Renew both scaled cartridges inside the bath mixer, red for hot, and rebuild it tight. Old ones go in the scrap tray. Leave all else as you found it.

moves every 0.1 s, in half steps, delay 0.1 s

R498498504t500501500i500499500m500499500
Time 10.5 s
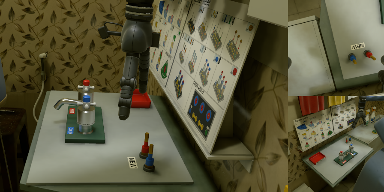C519 R498572443500600500513500599152t500408677i515590678m485590678e402471391

R494498515t500509500i500491500m500491500
R485498534500498500500t500512500i500488500m500488500
R474498559500494500500t500511500i500489500m500489500
R466498582501492502500t500509499i500490499m500490499e511494514
R460500597501492502500t500507499i500489499m500489499e514490519
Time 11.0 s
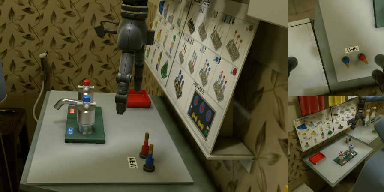C519 R495572452500600500511500599134t500420677i515578679m485578679e403470392

R456502605503490500500t500506500i500489500m500489500e517492520
R456504608503490500500t500506500i500488500m500488500e520494520
R456504605503490500500t500507500i500488500m500488500e523494525
R456504605503490500500t500508500i500488500m500488500e526494528
R454504606503492500500t500508500i500488500m500488500e528494531
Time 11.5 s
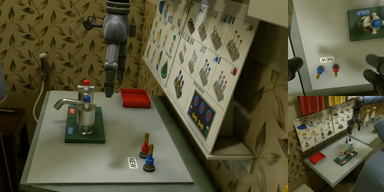C519 R484574479500600501502499600106t500431677i515560678m485560678e408466400

R456504608503492500500t500509500i500488500m500488500e531494535
R457504607504490502500t500509500i500488500m500488500e533494538
R457504607504490502500t500509500i500488500m500488500e535494541
R456504608504490502500t500509500i500488500m500488500e536494545
R454504606503490500500t500509500i500488500m500488500e537494550
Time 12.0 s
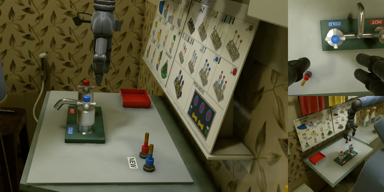C519 R473576506500600502494498600077t500444677i515543678m485543678e416463412

R456504608503490500500t500511500i500488500m500488500e538496551
R456506605503492500500t500512500i500488500m500488500e539496556
R458506604504492502500t500512500i500495500m500495500e537496560
R464504589504492502500t500512500i500495500m500495500
R473504567503494500500t500512500i500497500m500497500
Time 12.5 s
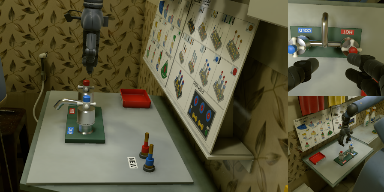C519 R461577533500600503486497599046t500460677i515528678m485528678e425459429

R484502542503496500500t500508500i500499500m500499500
R492500519t500509498i500491498m500491498
Rt500504500i500499500m500499500
Rt500508498i500494499m500494499
Rt500516495i500490497m500490497
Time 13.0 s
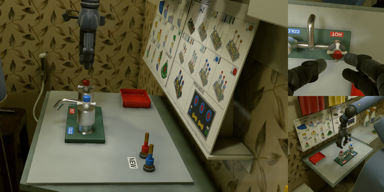C519 R458578540499600504483496599028t500472676i515523677m485523677e429460435

Rt500500501i500503501m500503501
Ri500505501m500505501
R498496504
Rt500496501
R498496504
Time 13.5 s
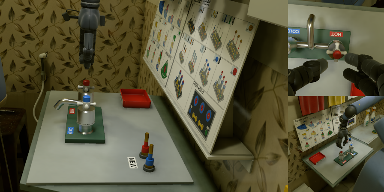C519 R458578541499600504483495599028t500474677i515525678m485525678e429460435

R498498504
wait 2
R500506503500494500500
R500514503500484500500
R499524506500476500500e510506507
R499530506500468500500
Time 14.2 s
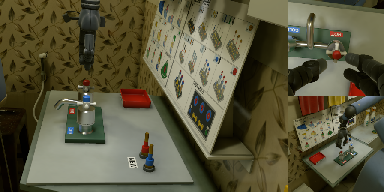C519 R459580541499600504478495598029t500473677i515525678m485525678e430460435

R499536506500464500500
R501538504500466500500
R500540503500474500500
R498540501500482500500t500504500i500496500m500496500
R497534502t500505498i500497499m500497499e516514505
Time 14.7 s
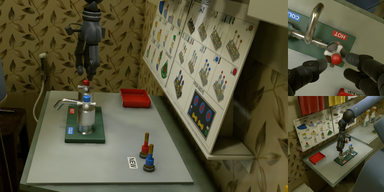C519 R459589542497600504452495587029t500473677i515525678m485525678e435463439

R497524502t500515495i500489497m500489497
R497510502t500503499i500498499m500498499
Rt500512496i500491497m500491497
Rt500519492i500486495m500486495
Rt500520491i500485495m500485495
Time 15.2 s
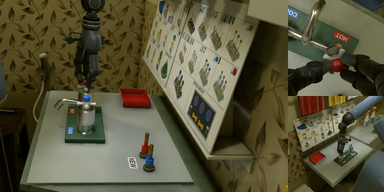C519 R459595542497600504448495586014t500481674i515518676m485518676e437465440

R499498506t500525487i500483493m500481492
Rt500526486i500483493m500481492
Rt500529485i500481492m500479491
Rm500479491
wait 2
R498490504
R498482504
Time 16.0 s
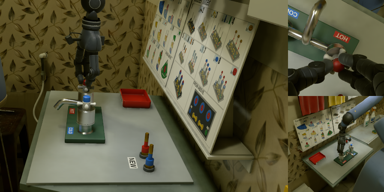C519 R459595541497600504448495586007t500484674i515513675m485515676e437465440

R496472505
R494466509499504498500
R488468521499508498500
R481478539500510500500i500480491m500477490
R472494556500512500500e513496540
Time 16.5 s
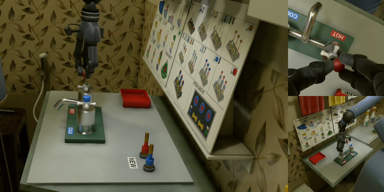C519 R457588544498600504452496587007t500485674i515514676m485516676e435462440

R466512568500516500500e523502555
R464536572500518500500e538516564
R466556568500520500500e549530566
R471574554500520500500e555542561
R476584545502520499500e556550555
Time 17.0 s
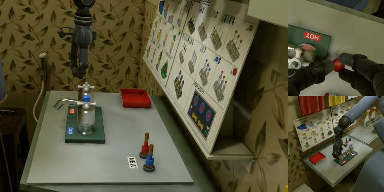C519 R449597561499600503466496594007t500485674i515514676m485516676e442464456

R482590533503520500500e556556545
R487590522501520502500e553558538
R491576512500516500500e543552528
R495558506502512499500e530542517
R497536502502508499500
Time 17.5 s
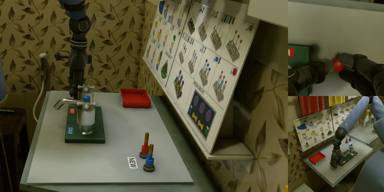C519 R446619568499600504482496598007t500485674i515514676m485516676e455477470

R496520501t500520490i500484493m500482492
R498506501t500507497i500494498m500494498
Rt500499500i500501500m500501500
Rt500498500i500502500m500502500
Rt500498500i500503500m500503500
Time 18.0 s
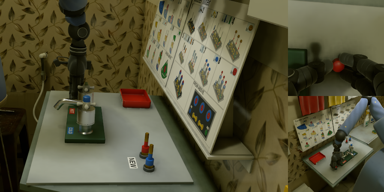C519 R446623568499600505485495599010t500483674i515516676m485517677e458481471

Rt500497500i500504500m500504500
Rt500497500
Ri500503500m500503500
Rt500497501i500504501m500503501
Rt500496501i500504501m500503501
Rt500495502i500504502m500503501
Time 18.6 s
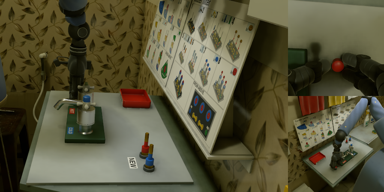C519 R446623568499600505485495599019t500479674i515520676m485522677e458481471

Ri500503501
Rt500497501
Ri500502500
Ri500501500
Rt500498500
hold
R498500501
hold
Rt500500501
hold
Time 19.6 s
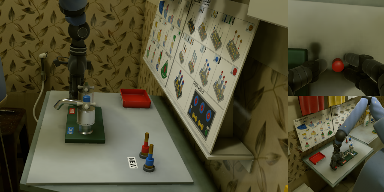C519 R446623567499600504485495599029t500474676i515525678m485525678e458481471

hold
R498484501
R498466501
R497446502
R497434502t500496500i500504500m500505500e470462480
R498432501500496500500t500491499i500509500m500510500e467460482
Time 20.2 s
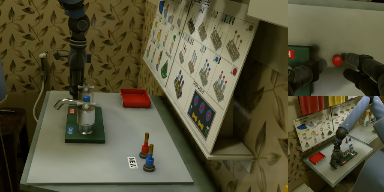C519 R446615567499600505485495599029t500473677i515525678m485525678e455478469

R500434503499490498500e467462482
R502436499497480500500t500494500e467464482
R504434495498472501500e464462479
R506432488498468501500
R508434481497466500500
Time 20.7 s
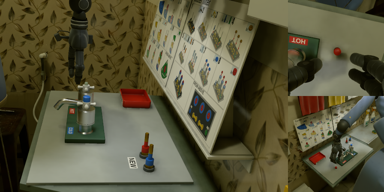C519 R446598566499600504469496595047t500464677i515534678m485534678e446466464

R516440471497464500500
R519448461497464500500
R523464450499464498500e461478454
R525480444499466498500e467484455
R527500443497466500500
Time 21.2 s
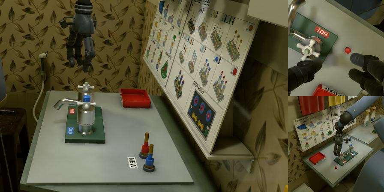C519 R451585555499600502439498579048t500464677i515534678m485534678e435458453

R527514445496466498500
R521528457498468497500
R513538470499474498500
R505548486499486498500e520520500
R500552497499494498500t500504500i500496500m500496500e526522511
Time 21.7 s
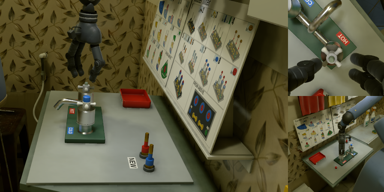C519 R457592543499600500420499560048t500464677i515534678m485534678e434459445

R497542502t500505500e524520509
R497526502i500496500m500496500
R497510502t500503499m500499500
Rt500507498i500495499m500495499
Rt500501500i500499500m500499500
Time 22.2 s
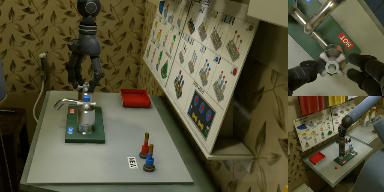C519 R457600543500600500419500559038t500469676i515530678m485531678e438463447

Rt500503500i500496500m500496500
Rt500498501i500496501m500497501
hold
Ri500501500m500496500
Ri500501500m500495500
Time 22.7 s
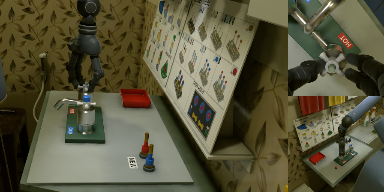C519 R457600543500600500419500559034t500470677i515526678m485526678e438463447

Rm500495500
Rt500503499i500496499m500498499
Rt500509497i500492498m500496498
Rt500514496i500489497m500492497
Rt500514496i500490497m500491497
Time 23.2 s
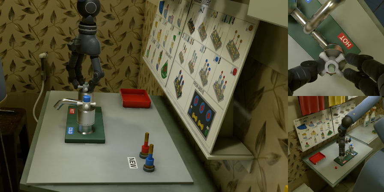C519 R457600543500600500419500559031t500471676i515525678m485524678e438463447

Ri500489497m500490497
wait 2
R500486503
R500470503
R500454503500502500500
R499446506500506500500e472478493
